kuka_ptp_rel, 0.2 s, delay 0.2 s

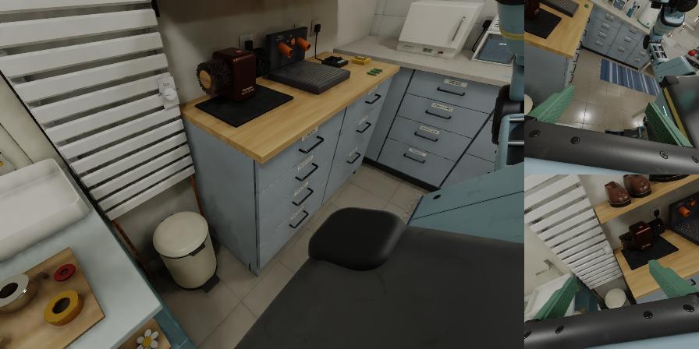R joints 62 87 36 127 82 -94 -134, 379 -454 470, 93 -11 -35, -17 -98 -14, 110. L joints 110 23 -36 95 -62 86 -9, 452 22 388, -23 -86 -45, -96 13 24, 110. Torso joints 369. Base. Head -48 41. Camera 183 -63 458, 50 -56 -66, -74 -67 0

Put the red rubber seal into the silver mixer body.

R: PTP_REL {A1 -0.12, A2 0.07, A3 -0.14, A4 -0.06, A5 -0.08, A6 0.21, A7 0.01}
L: PTP_REL {A1 -0.02, A2 -0.05, A3 -0.03, A4 -0.22, A5 -0.01, A6 0.06, A7 -0.15}
SET_base({forward 0.0, left -7.2, turn_left -0.34})
